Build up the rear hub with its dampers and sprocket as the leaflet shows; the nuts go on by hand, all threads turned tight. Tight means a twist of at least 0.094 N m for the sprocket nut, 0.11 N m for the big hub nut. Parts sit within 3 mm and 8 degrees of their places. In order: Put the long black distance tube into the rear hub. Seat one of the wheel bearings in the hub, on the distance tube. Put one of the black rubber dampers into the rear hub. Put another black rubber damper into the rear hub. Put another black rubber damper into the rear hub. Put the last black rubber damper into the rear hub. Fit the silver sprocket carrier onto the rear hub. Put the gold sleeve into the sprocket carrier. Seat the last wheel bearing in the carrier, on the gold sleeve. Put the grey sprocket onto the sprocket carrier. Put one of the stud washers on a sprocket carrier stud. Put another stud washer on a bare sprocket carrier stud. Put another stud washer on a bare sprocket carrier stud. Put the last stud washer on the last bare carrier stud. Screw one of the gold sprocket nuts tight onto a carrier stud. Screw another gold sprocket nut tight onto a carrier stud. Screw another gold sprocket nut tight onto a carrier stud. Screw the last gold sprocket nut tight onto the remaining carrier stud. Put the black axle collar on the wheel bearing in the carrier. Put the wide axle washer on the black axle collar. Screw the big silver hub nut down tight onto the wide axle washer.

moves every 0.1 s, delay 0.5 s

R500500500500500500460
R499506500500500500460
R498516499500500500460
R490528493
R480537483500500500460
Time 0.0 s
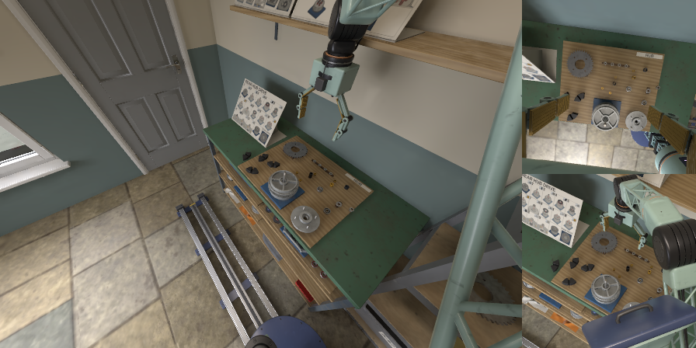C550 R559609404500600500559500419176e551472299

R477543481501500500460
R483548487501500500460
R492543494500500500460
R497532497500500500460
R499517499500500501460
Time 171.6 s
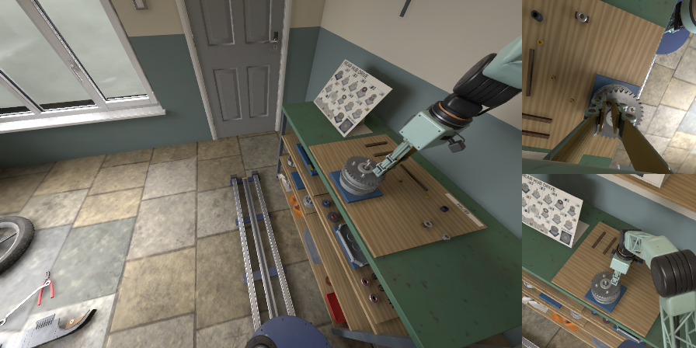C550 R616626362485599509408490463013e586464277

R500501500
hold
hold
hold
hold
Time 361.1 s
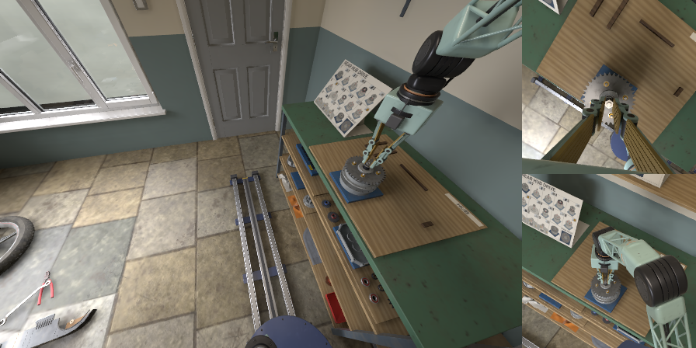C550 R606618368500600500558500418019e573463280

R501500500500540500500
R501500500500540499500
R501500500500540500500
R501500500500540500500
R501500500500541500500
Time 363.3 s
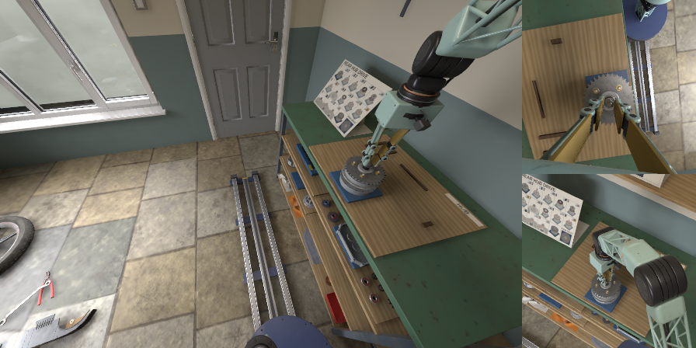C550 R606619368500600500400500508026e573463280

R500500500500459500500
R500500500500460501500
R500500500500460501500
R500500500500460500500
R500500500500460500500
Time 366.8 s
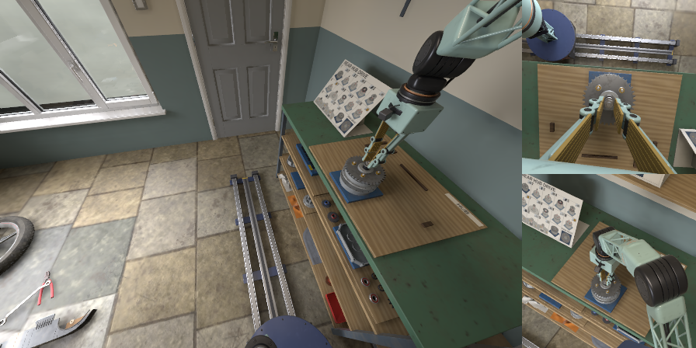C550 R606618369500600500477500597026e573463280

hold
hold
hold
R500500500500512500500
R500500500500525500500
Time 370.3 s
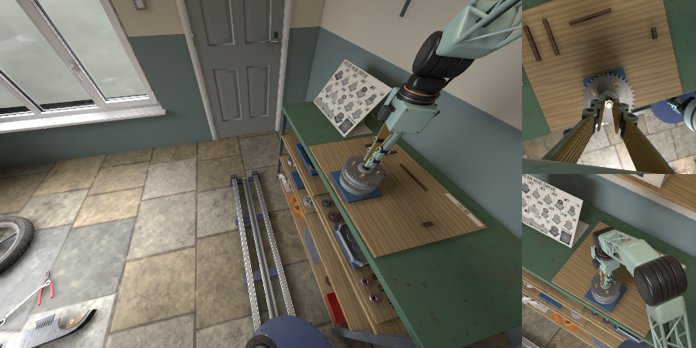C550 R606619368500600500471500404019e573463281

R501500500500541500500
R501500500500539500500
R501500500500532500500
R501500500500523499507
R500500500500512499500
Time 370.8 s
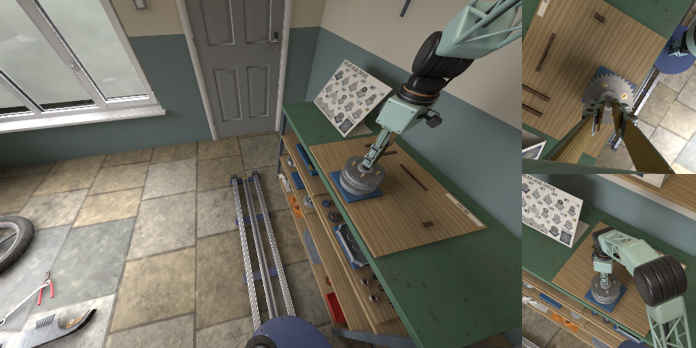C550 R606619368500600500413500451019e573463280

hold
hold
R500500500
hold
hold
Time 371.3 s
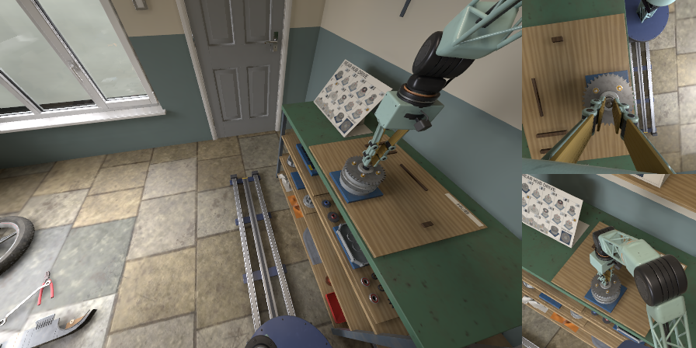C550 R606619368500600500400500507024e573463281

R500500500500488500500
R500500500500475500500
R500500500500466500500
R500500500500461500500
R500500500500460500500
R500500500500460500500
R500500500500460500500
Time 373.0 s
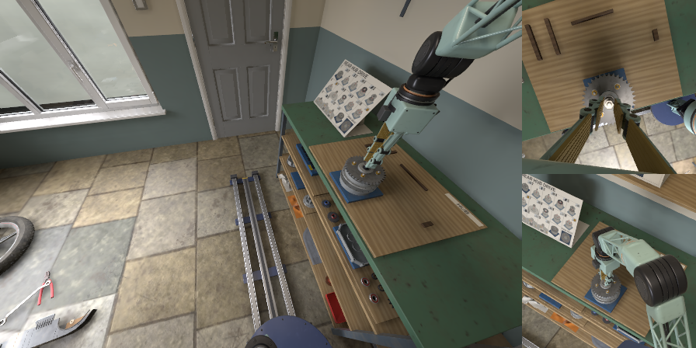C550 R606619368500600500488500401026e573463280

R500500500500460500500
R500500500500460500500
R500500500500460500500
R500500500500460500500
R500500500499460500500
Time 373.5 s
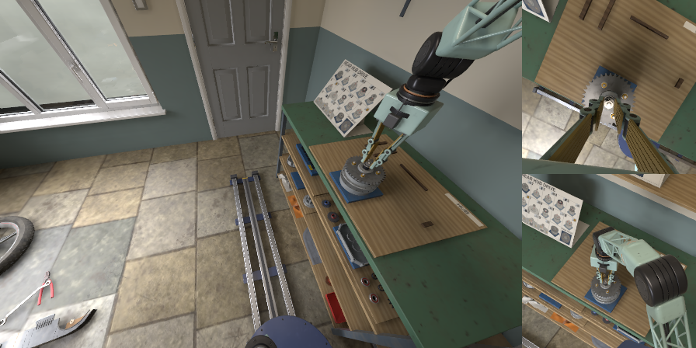C550 R606619369500600500559500419026e573463280

R500500500500461500500
R500500500500460500500
R500499500500460500500
R500500500500460500500
R500500500500461500500
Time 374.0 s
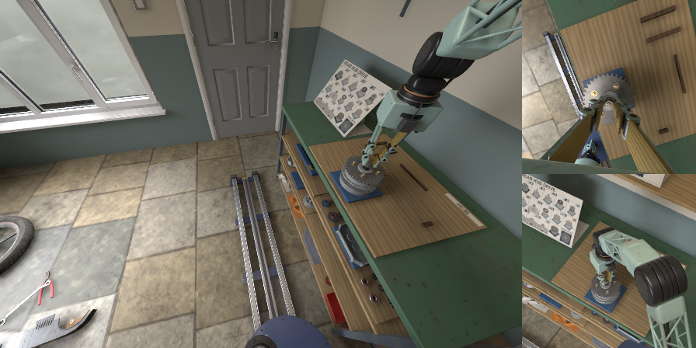C550 R606619369500600500598500482026e573463280

R500500500500466500500
R500500500500475500491
R500500500500486500500
R500500500500495500500
hold
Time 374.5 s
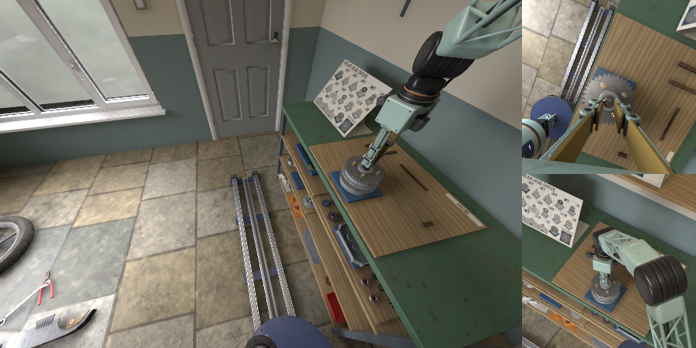C550 R606619368500600500584500554026e573463280

hold
hold
R500500501500512500500
R500500501500525500500
R500500501500534500500
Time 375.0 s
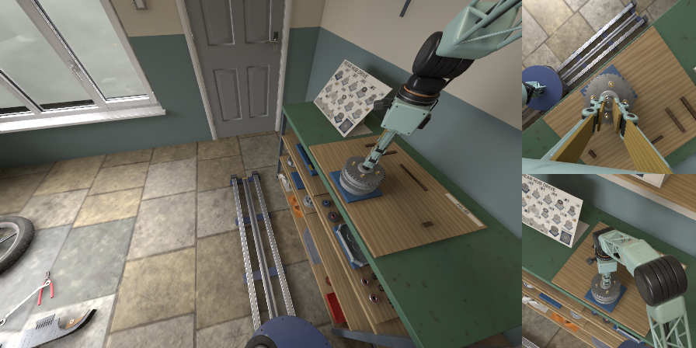C550 R606619368500600500556500583019e573463281

R500500500500539500500
R501500501500541500500
R500500501500540500500
R500500501500540499500
R500500501500540499500
R501500501501540500500
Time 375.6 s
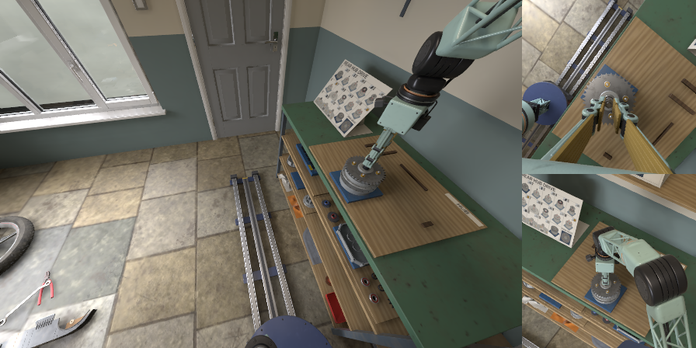C550 R606619368500600500579500561019e573463281

R501500500501540500500
R501500501500540500500
R501500501500540500500
R501500501500540500500
R501500500501540499500
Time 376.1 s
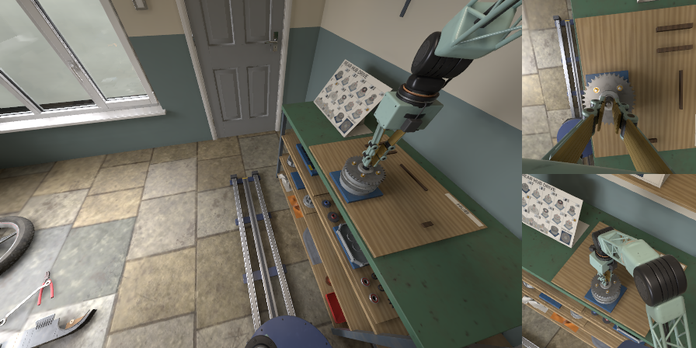C550 R606619368500600499600500490019e573463281

R501500500501540499500
R501500500500540500500
R501500501500540500500
R501500500500540500500
R501500500501540500500
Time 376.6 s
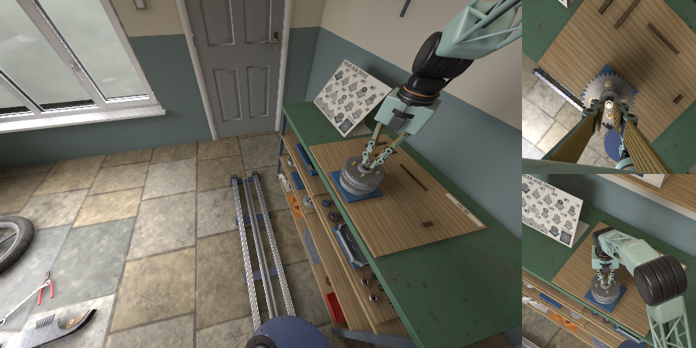C550 R606619368500600499566500425019e574463281

R501500500500540500500
R501500500500540499491
R501500500500540499491
R500500500501540500491
R501500500500539500500
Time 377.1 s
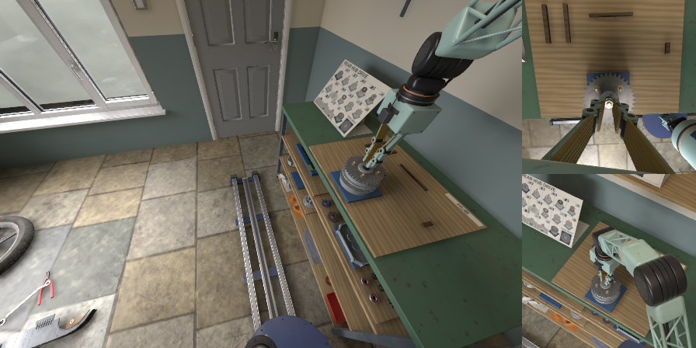C550 R606619368500600500497500400019e574463281

R501500500500540500500
R501500500500540500500
R500500500500539500500
R500500500500534500500
R501500500500526500500
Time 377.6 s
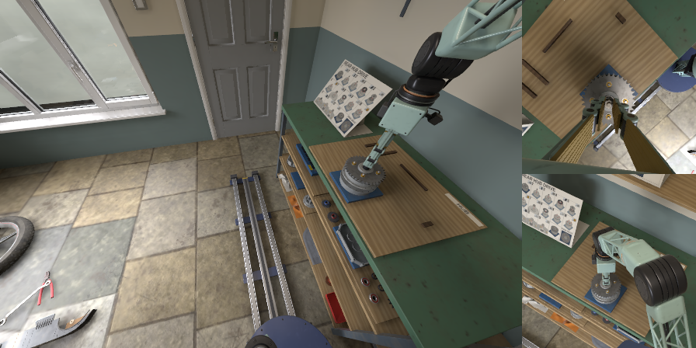C550 R606619368500600500430500429018e573463281

R501500500500516500500
hold
hold
hold
hold
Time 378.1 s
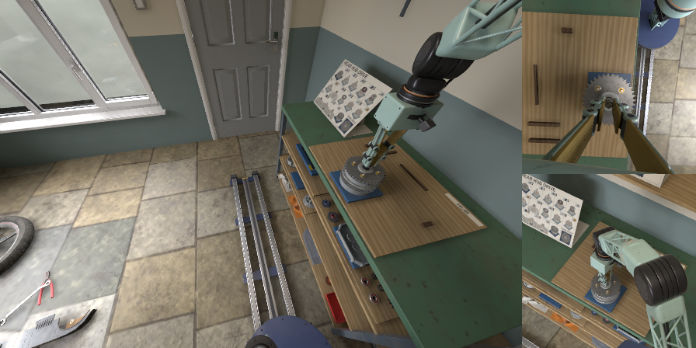C550 R606619368500600500400500492019e573463281

R500500501500501499510
R500500501500501499507
hold
hold
hold
hold
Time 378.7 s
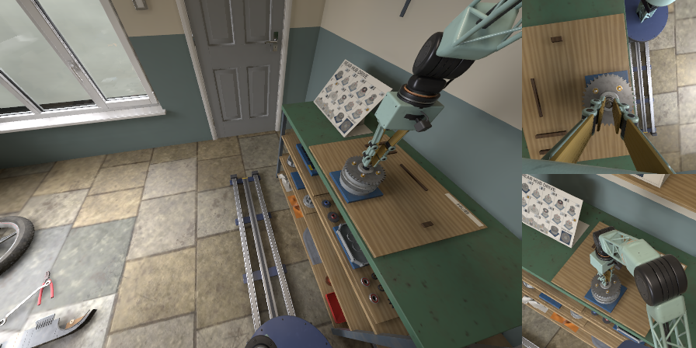C550 R606619368500600500400500505019e574463281

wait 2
R500491500
R500481498
R497469492
R494464484
R491463475
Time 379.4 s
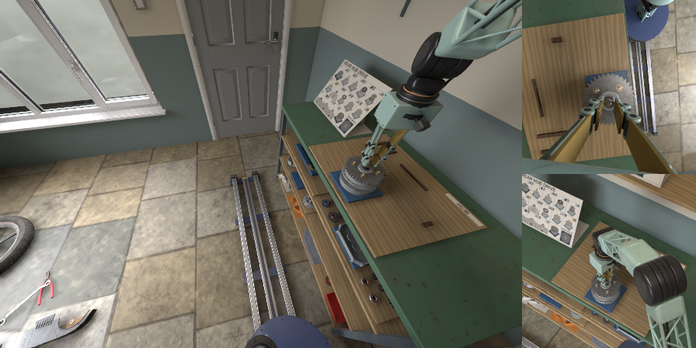C550 R606619369500600500400500506027e573463281

R489469471
R491479475
R493486483
R497494491
R499498497
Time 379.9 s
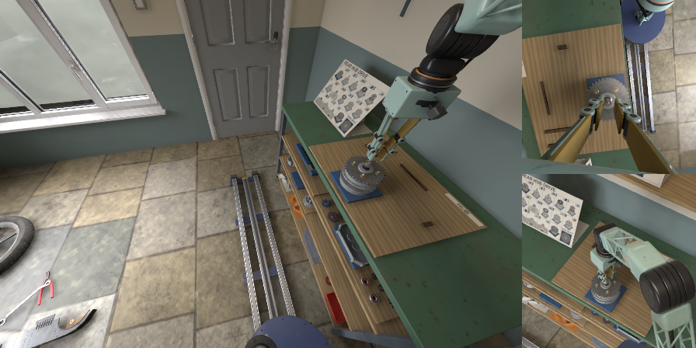C550 R604605364501600500400501506027e570458273

hold
hold
hold
hold
hold
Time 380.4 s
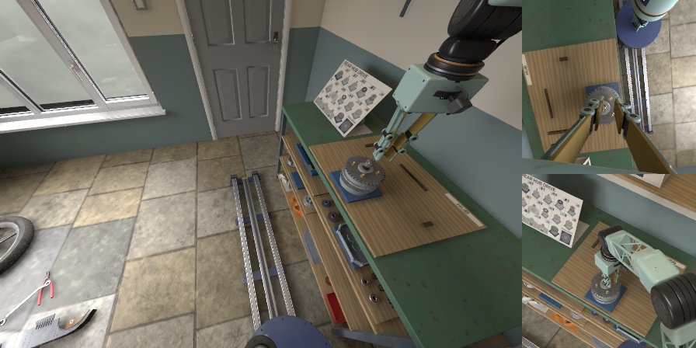C550 R601597354501600501400501506027e565451259

hold
hold
hold
hold
hold
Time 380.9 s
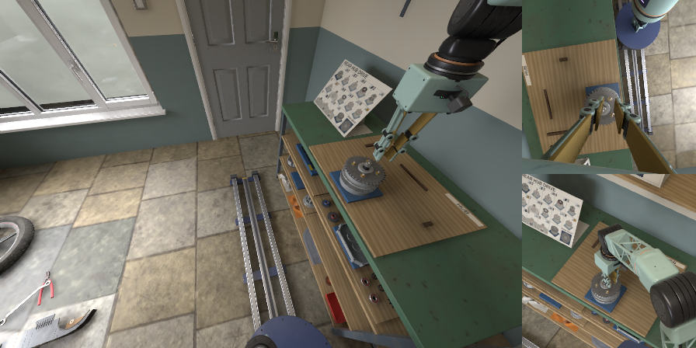C550 R601597354500600500400500506027e566451260

hold
hold
hold
hold
hold
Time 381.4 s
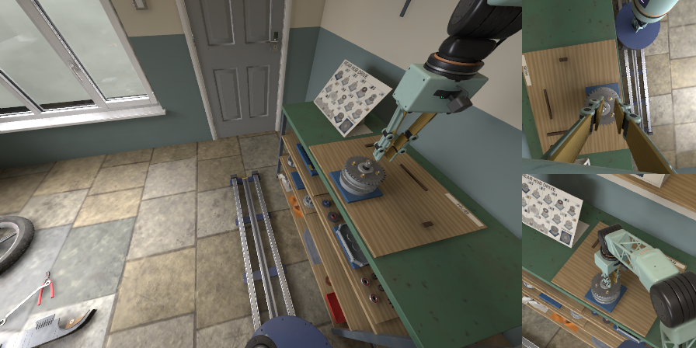C550 R601597354500600500400500506027e566451260

done
